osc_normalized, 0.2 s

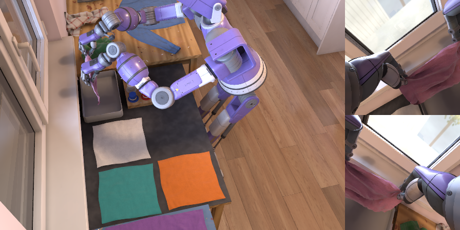R 641 -184 244, 23 0 -97, 97 -1 23, 0, tips 15 33 124, 21 48 125, 3 48 126, -13 47 122. L 644 -4 244, 23 0 -97, -97 1 -23, 0, tips 14 -33 124, 21 -47 125, 4 -49 126, -13 -47 121. Base. Camera 519 1186 1392, -14 -61 -78, -97 23 -1

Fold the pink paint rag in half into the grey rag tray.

[0.042, -0.078, -0.079, 0.005, -0.036, -0.002, 1.00, 0.000, 0.000, 0.000, 0.000, 0.000, 0.000, 0.000, 0.000, 0.000, 0.000, 0.000, 0.000, 0.043, -0.075, -0.083, -0.006, -0.023, 0.006, 1.00, 0.000, 0.000, 0.000, 0.000, 0.000, 0.000, 0.000, 0.000, 0.000, 0.000, 0.000, 0.000, 0.000, 0.000, 0.000]
